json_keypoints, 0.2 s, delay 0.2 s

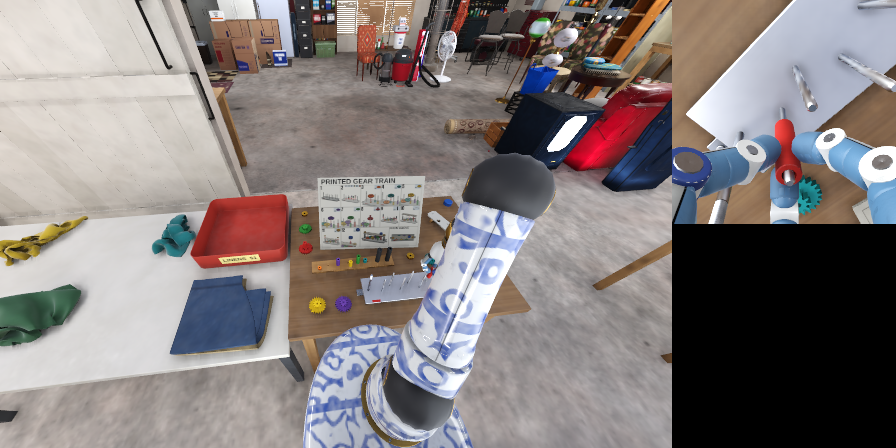R 391 -243 94, 4 3 -100, 96 28 5, 10, tips 0 -11 146, 12 7 146, -12 7 146. Base. Camera 19 142 779, 68 -8 -73, -11 -99 0
{"arm": {"points": [385.8, -246.1, 214.1, 376.5, -246.8, 93.5, 405.2, -238.3, 94.9], "thumb": [0.0, -11.0, 145.8], "index": [12.4, 7.2, 145.9], "middle": [-11.6, 7.2, 145.8]}, "base": [0.0, 0.0, 0.000]}

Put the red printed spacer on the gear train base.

{"arm": {"points": [385.2, -245.2, 183.3, 381.0, -244.7, 63.0, 400.2, -239.1, 64.0], "thumb": [0.0, -4.9, 142.7], "index": [1.2, 1.6, 140.0], "middle": [-1.8, 2.9, 140.8]}, "base": [0.2, -0.1, 0.000]}
